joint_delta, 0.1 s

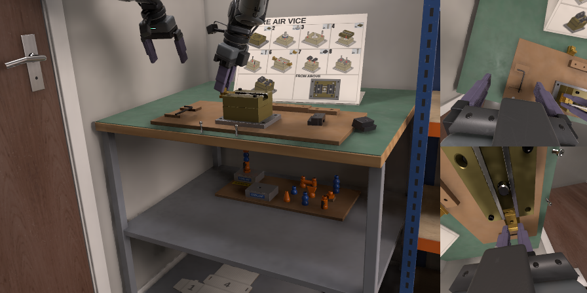R joints -17 -6 -29 85 -13 -63 127, 242 79 108, 0 37 -93, -100 0 0, 19. L joints -42 9 -2 120 1 -55 14, 257 270 181, 37 4 -93, 11 -99 0, 94. Torso joints 714. Base. Camera -798 -549 341, 80 50 -32, 51 -86 -6

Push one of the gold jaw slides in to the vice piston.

R496502507505495498498481 B500500500
